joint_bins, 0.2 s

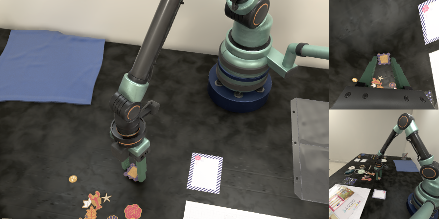R joints -11 36 110 34 -5, 393 73 22, 0 0 -100, -26 96 0, 41. Camera 580 477 766, -36 -53 -76, -83 56 0

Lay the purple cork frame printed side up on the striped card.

113 119 144 123 129 124
